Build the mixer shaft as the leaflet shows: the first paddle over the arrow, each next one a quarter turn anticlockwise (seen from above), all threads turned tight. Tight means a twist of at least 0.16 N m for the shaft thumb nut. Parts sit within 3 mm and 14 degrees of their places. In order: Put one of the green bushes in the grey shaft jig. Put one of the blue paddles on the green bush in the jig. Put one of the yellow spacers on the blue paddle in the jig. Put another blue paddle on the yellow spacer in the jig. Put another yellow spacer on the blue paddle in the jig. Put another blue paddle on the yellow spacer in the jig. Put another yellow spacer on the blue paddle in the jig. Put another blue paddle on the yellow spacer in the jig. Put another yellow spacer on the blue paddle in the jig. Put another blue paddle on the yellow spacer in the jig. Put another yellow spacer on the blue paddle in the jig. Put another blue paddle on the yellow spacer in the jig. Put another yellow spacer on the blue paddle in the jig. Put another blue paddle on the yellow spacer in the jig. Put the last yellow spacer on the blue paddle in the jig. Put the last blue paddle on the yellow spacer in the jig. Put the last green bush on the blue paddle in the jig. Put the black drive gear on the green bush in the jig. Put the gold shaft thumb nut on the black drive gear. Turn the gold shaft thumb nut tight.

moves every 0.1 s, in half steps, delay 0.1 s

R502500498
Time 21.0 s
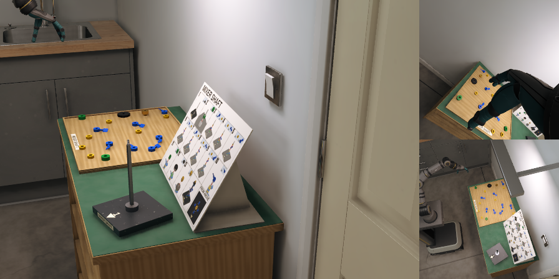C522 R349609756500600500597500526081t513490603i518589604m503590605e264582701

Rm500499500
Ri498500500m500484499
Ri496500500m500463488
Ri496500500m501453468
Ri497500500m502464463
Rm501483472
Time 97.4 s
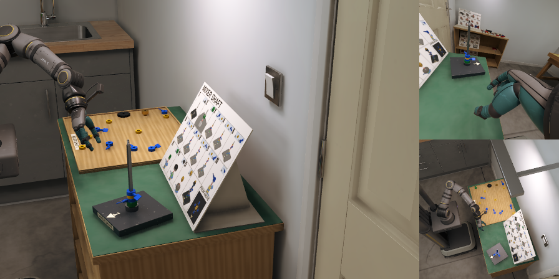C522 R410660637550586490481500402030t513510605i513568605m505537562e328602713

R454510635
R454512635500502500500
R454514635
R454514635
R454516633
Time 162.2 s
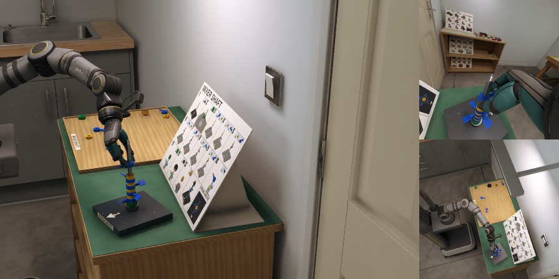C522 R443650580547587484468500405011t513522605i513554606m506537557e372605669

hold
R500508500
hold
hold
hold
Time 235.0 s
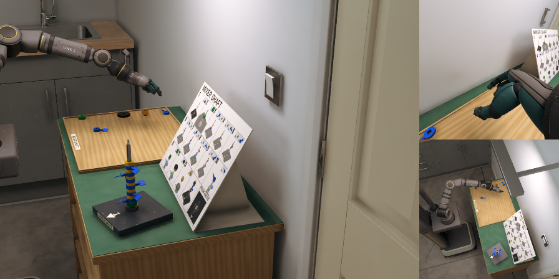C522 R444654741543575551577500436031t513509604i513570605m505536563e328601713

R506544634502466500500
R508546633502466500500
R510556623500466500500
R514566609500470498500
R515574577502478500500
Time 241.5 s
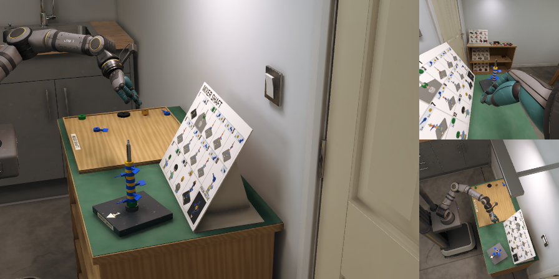C522 R443630639566574489483500401000t512534605i514543605m505537562e344601706

R492494351498510500500
R492494351498510500500
R492496353498510500500
R490494353500510500500
R491496369500508500500
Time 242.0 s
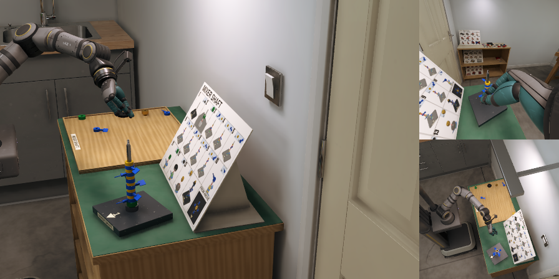C522 R441629609565574483475500403000t512534605i514543605m505537562e355596693

R492496390500508500500
R495498426t500503498
R498496459
R498498484t500504498i500500499
Rt501506498i501498499m500500499
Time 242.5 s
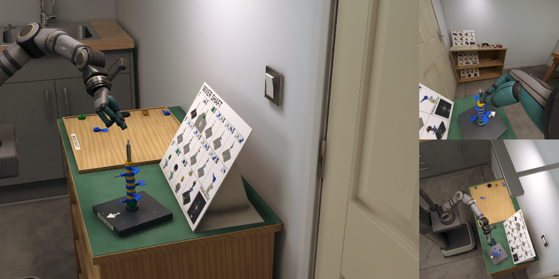C522 R439628589564575480471500404000t512534605i514543605m505537562e361594681

Rm500500498
Rm500500497
Rt500504499i500501500m500500498
hold
R502500502m500500501
R502502502t500504499
Ri500501500
hold
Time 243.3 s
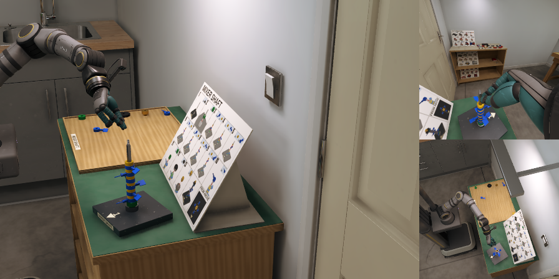C522 R439628589564574480470500404000t512533605i515542605m505537560e361594681

R500500500i500502500m500500501
hold
hold
Rt500504498i500500499
Rm500500499
Rt500504498m500500498
hold
Ri500500499
Ri500500499m500500499
Rm500500499
Rm500500499
hold
Ri500501500
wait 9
Rt500504498
hold
hold
R499502518500496500500t500501499i500503500
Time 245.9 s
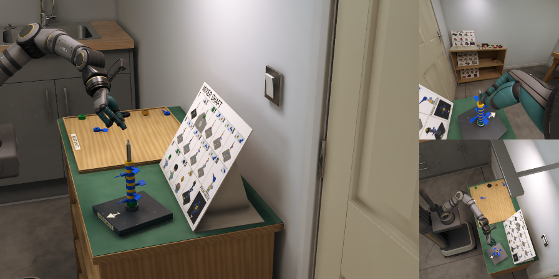C522 R439628589564574480470500404000t512533604i515542605m506537558e361594681

R499504544500490500500t500495500i499509501m500500502
R500506581500480500500t500490500i498517502m500500504
R502508611500474500500t500489500i498515501m500500504
R501508632500468500500t500493500i499510499
R501510640500466500500i500503498
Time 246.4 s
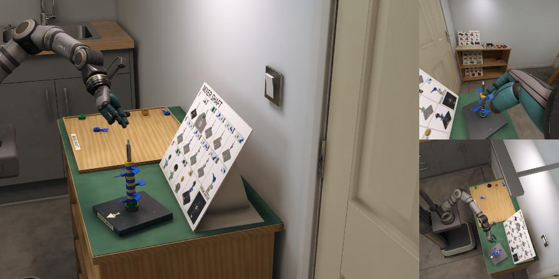C522 R439629599565574485479500402007t512525604i513553608m506536561e356591686

R501510642500466500500t501500501i500500499
R503510644502466500500t501501501
R503510644502466500500
R503510644502466500500t500502500i499500500
R501510642500466500500
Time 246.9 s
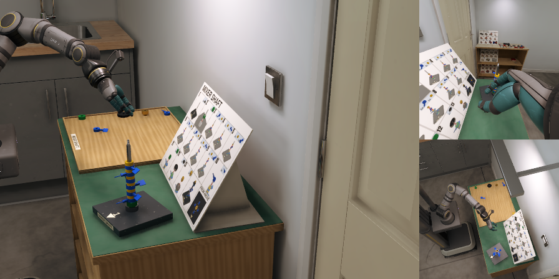C522 R440631628567574501502500400010t512523604i513555606m506537562e341588697

R503510644500464500500t500501500
R503512644500464500500
R503512644500464500500t500501500
R503516642500466502500
R503518642500466502500
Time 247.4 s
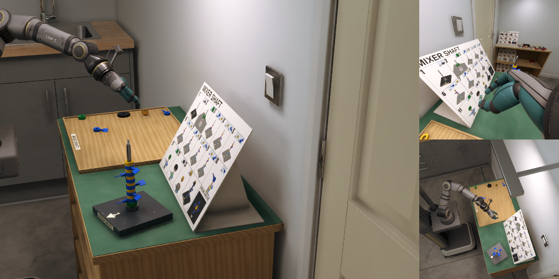C522 R440633658565574517526499403009t512525604i513555606m506537562e329587702

R505522642502464500500
R505526642502464500500
R503532640502464500500
R503536640500464500500
R504540638500466500500
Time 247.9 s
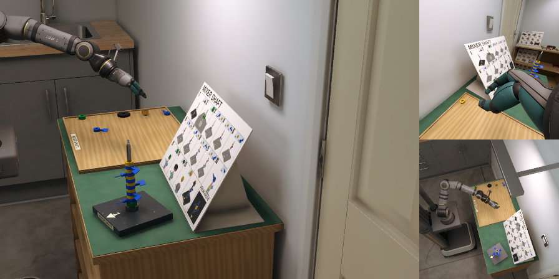C522 R441638687559574532548500412008t512525604i513555606m506537562e323588704

R504542638500466500500
R506544638502466500500
R506544638502464500500
R506544638502464500500
R504544636500464500500
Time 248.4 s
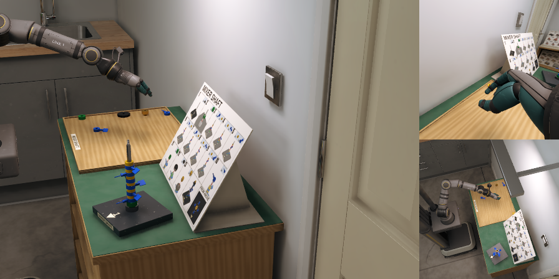C522 R441646716550574545568500426008t512525604i513555606m506537562e324591707

R504544636500466500500
R504544638500464500500
R506544638502466500500
R506546636502464500500
R509554629502466500500
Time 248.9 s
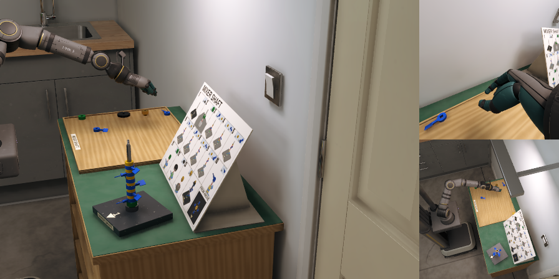C522 R442655744537575555584499445008t512525604i513555606m506537562e330597710

R511566617502470500500
R515574589500476500500
R516574557500484500500
R514558528
R509534509502496500500
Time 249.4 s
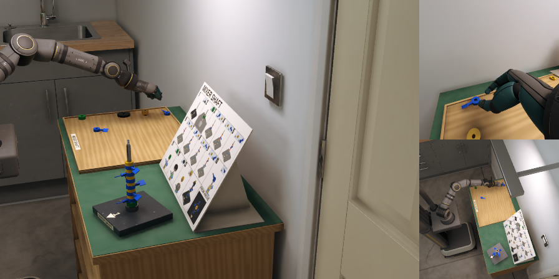C522 R443668767525575561593500462008t512525604i513555606m506537562e340609712

hold
hold
hold
hold
hold
hold
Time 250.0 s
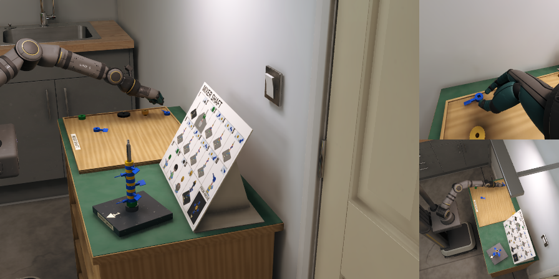C522 R444673768524574562593500464008t512525604i513555606m506537562e343612712

R501498496
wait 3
R519510507
R536522516
R549536522
R547542521
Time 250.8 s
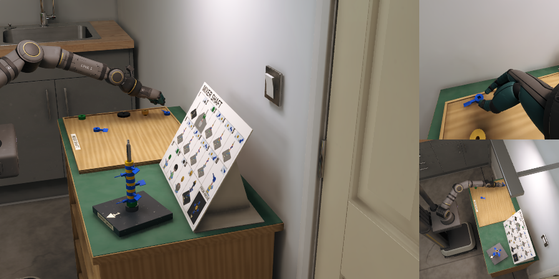C522 R446674769524574562593500464008t512525604i513555606m506537562e345615712

R534542515
R519538509
R508526503
hold
R497504495
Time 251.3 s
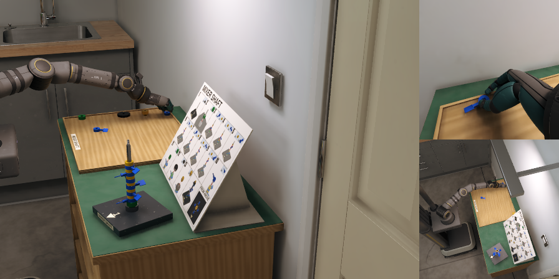C522 R453682772524574562593500464008t512525604i513555606m506537562e352629710

R491500495
R485500494
R481500493
R479500493
R481500491
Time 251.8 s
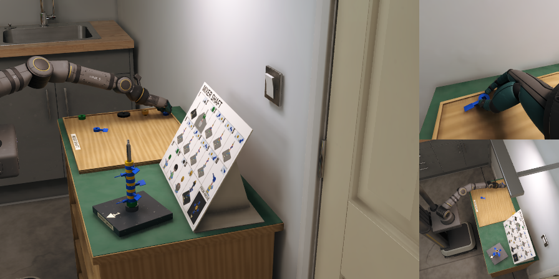C522 R451682772524574563593500464008t513526604i512556606m506537562e350627711

R487500494
R493500495
hold
hold
hold
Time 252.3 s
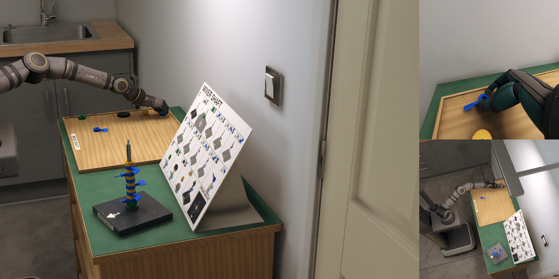C522 R448682771524574562593500464008t513526604i512556606m506537562e347623712

hold
hold
Rt498500501
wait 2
R500492498t498499500i500501500
R500482500t498492500i500506500
R498474502500498500500t498485499i500512500
R491470503500496500500t500483499i500515500
R485470504500494500500t501489499
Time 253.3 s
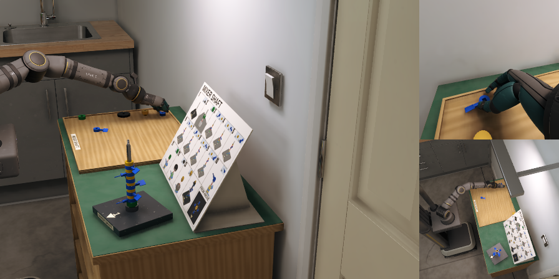C522 R448680771524574562593500464017t511520605i513561606m506537562e347622712

R481470505500494500500i500505500
R479474507500494500500t501499500
R481478505500494500500
Ri500499499
R494492501
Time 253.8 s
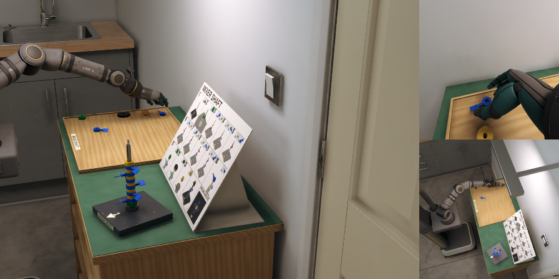C522 R445675772522574563595500468032t512509604i512571606m506537562e345616712

R498498500500498500500
hold
hold
hold
R513508494t500505500i500495500
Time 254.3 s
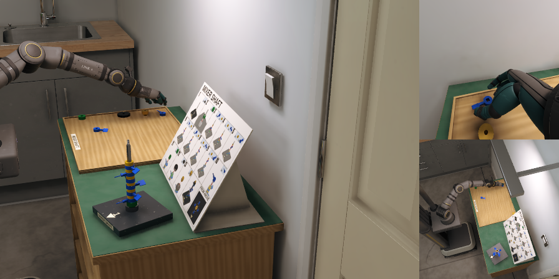C522 R444674773521574564595500469032t512509604i513570605m506537562e345614712

R524520491
R530536488t500505500i500495500
R528544488t500504500i500495500
R520544491t500504500i500495500
R511538494t500504500i500496500
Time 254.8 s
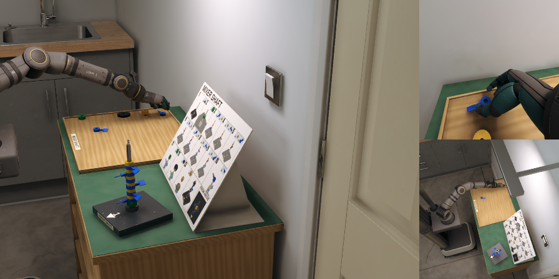C522 R448680771521574563595500469023t513515604i513563605m506537562e348619711

R507526497t500504500i500496500
R502514498t500504500i500496500
Rt500504500i500496500
Rt500504500i500496500
Rt500504500i500496500
